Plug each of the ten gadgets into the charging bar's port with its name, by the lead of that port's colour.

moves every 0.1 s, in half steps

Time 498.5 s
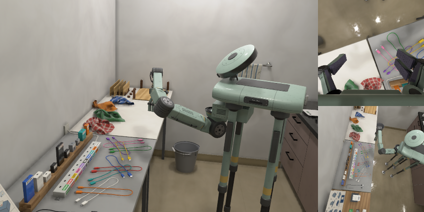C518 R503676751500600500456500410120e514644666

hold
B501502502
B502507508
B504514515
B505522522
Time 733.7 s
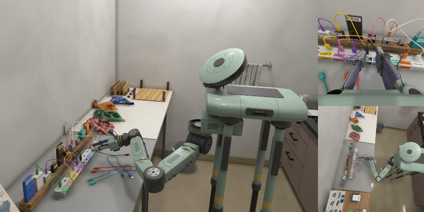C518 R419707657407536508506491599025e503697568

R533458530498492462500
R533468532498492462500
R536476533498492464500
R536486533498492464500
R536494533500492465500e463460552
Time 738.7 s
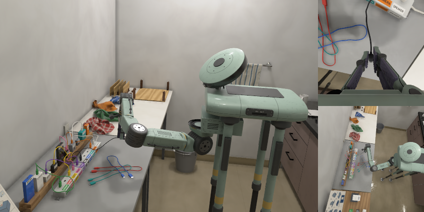C518 R452701692489599508476490597011e481660601

R463420506511506536500e517462484
R461424506511504536500e518466482
R463424504511504536500e518472482
R462422504513502535500e518476480
R459422505513500535500e518478482
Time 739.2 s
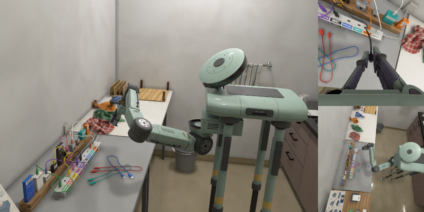C518 R441678693455587520487472595011e485651596

R455430506512500537500e514482487
R450434509510500538500e511484491
R439448510508498538500e504490499
R428460513504496537500e500492506
R419476515502496538500e496494513
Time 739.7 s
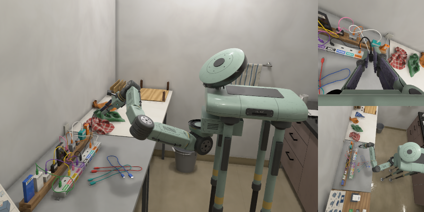C518 R424663696428565524497463593011e487647596

R413486515499496539500e491502518
R408498516495496538500
R406508517494496538500
R408522516492496537500
R413538513490498537500
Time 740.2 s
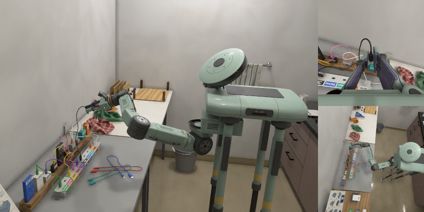C518 R400664700409538518506469595011e483650602

R423560514484500535500
R437582511481500532500e477542529
R458600509478500525500
R476608504476502518500
R487610503476502512500
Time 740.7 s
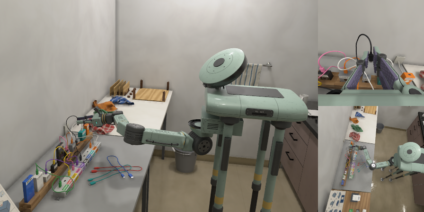C518 R387687702403519514512490599011e477662609

R491608502478500510500
R495592503483500508500
R498568499
R501536498
R500512500498500499500
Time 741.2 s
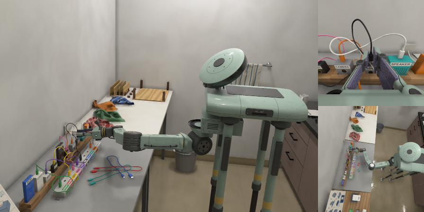C518 R386705702402515512512500599011e475673612

hold
R500500500500500500500
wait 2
R498500499
R496504501
R498508501
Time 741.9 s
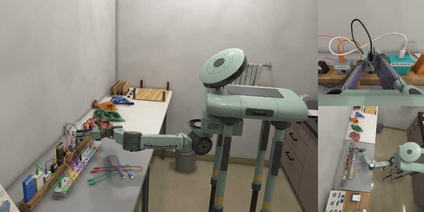C518 R386706702402515512512500599011e475673613

R500510500
R500512500
R500512500
R500516500
R500520500e499502502
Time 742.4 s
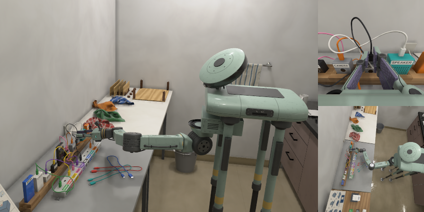C518 R386707702402514512512500599011e475675613

hold
R498520499
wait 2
R498512499
R498504499
R498498499
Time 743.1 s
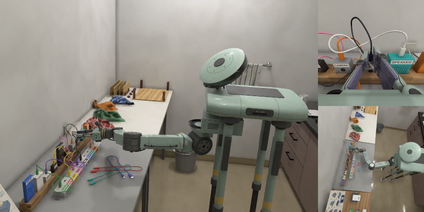C518 R386707702402514512512500599011e475674613

R498490499
R498484499
R500482500
R500488500
hold
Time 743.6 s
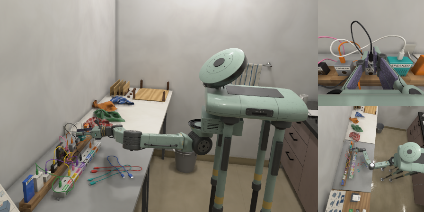C518 R386704702402515512512500599011e475671613

hold
hold
hold
R500506500
R502512499
R502514499
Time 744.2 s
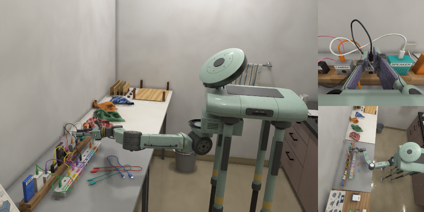C518 R386705702402515512512500599011e475672612

R500510500
R498508499
R500508500
R500510500
R500512500
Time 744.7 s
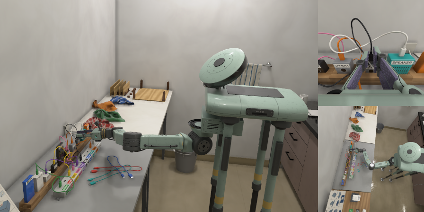C518 R386707702402514512512500599011e475674613

R500516500
R500520500
hold
hold
R500524500
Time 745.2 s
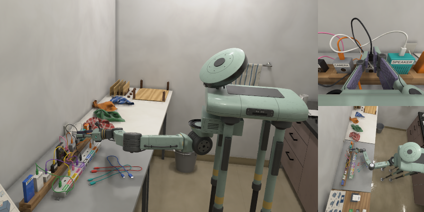C518 R386708702402513512512500599011e475675613

R500530500
R500532500
R500536500
hold
hold
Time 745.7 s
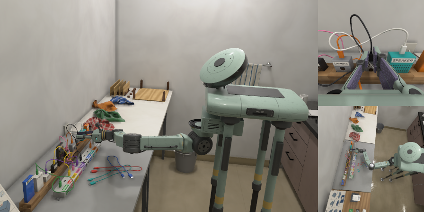C518 R386709702401512512512500599011e475676613

R498514501
R499500502498500491514
R500498500
R500498500
hold
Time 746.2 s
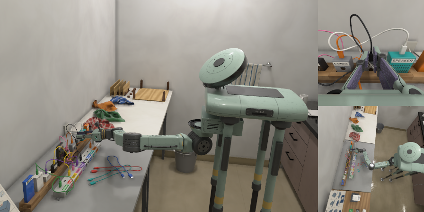C518 R386709702402516512512500599011e475675613

hold
hold
hold
hold
hold
hold
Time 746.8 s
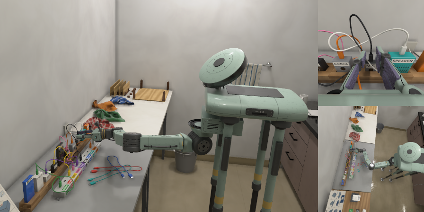C518 R386709702402516512512500599026e475674613

R530494496500500500513e504486487
R563486489499502498500e510472472
R580474473497506489500
R581466456496508478500
R573462446496510470500
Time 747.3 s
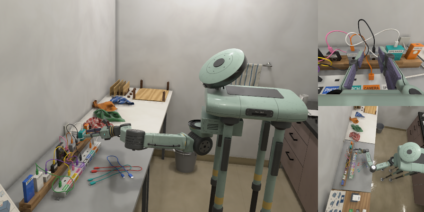C518 R403703695405526516517500599039e479666602

R566464444495512467500
R559470444493514467500
R557476445491514464500e559448430
R556484447491514464500e554472432
R554492449491514466500e548494439
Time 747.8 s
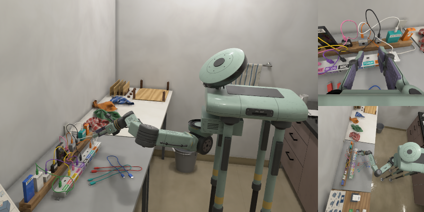C518 R419696680420555524529500596039e494651582

R552498448488514468500e543506444
R554502449488516468500e545498452
R554504449488516468500
R552508450486516467500
R552510450486516467500
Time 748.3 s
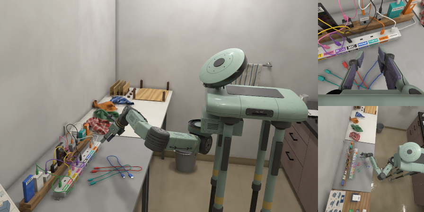C518 R433697667444578526543500590039e506650570

R552510450484516468500
R552508450483516470500
R552510450484516468500
R552510450484516468500e505518489
R551512452482516470500e498522491
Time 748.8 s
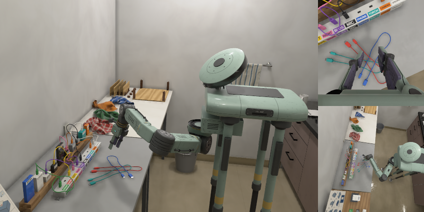C518 R447700653471594520555500583039e511651565

R553514451479516471500
R551514452478516473500
R552514450478516473500
R552516450478516473500e506488502
R553518453477516473500e506486502
